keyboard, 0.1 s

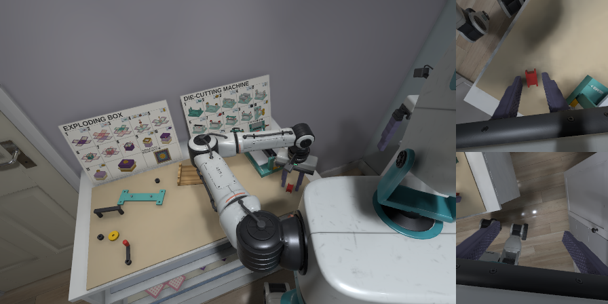R 511 528 499, 0 100 0, 100 0 -1, 128. L 199 749 520, 0 100 0, -91 0 41, 41. Base. Camera 784, -4 73 69, 100 6 0

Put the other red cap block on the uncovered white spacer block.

-
